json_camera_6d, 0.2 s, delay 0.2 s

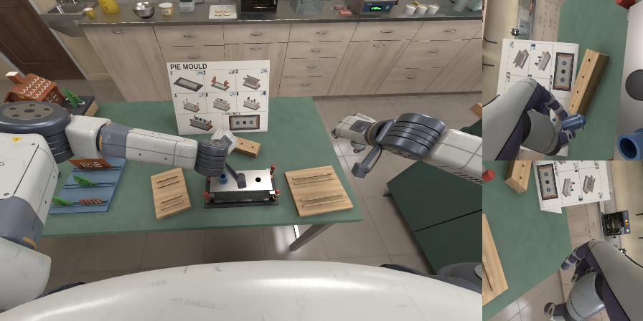R 326 -56 570, 40 24 89, -61 -65 45, 38, tips 15 10 125, 15 83 126, 6 43 74, -10 40 66, -22 39 59. L -74 -34 642, -41 17 90, -61 69 -41, 8, tips 15 -31 124, 15 -62 125, 7 -45 63, -10 -42 56, -22 -42 51. Base. Head -3 55. Camera 646, 0 -57 -82
{"right": {"position": [0.326, -0.056, 0.570], "rotation": [-0.685, 0.720, 0.111, -0.612, -0.651, 0.450], "gripper": 0.038, "thumb": [0.015, 0.010, 0.125], "index": [0.015, 0.083, 0.126], "middle": [0.006, 0.043, 0.074], "ring": [-0.010, 0.040, 0.066], "little": [-0.022, 0.039, 0.059]}, "left": {"position": [-0.074, -0.034, 0.642], "rotation": [0.685, 0.708, 0.173, -0.605, 0.685, -0.405], "gripper": 0.008, "thumb": [0.015, -0.031, 0.124], "index": [0.015, -0.062, 0.125], "middle": [0.007, -0.045, 0.063], "ring": [-0.010, -0.042, 0.056], "little": [-0.022, -0.042, 0.051]}, "base": [0.000, 0.000, 0.000], "head": [-0.051, 0.961]}

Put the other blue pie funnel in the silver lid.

{"right": {"position": [0.326, -0.056, 0.570], "rotation": [-0.685, 0.720, 0.111, -0.612, -0.651, 0.449], "gripper": 0.038, "thumb": [0.016, 0.011, 0.124], "index": [0.015, 0.083, 0.126], "middle": [0.006, 0.043, 0.074], "ring": [-0.010, 0.040, 0.066], "little": [-0.021, 0.039, 0.059]}, "left": {"position": [-0.031, -0.016, 0.618], "rotation": [0.469, 0.852, 0.234, -0.792, 0.523, -0.316], "gripper": 0.000, "thumb": [0.016, -0.043, 0.121], "index": [0.017, -0.050, 0.122], "middle": [0.007, -0.045, 0.063], "ring": [-0.011, -0.042, 0.056], "little": [-0.022, -0.042, 0.050]}, "base": [0.000, 0.000, 0.000], "head": [-0.052, 0.961]}
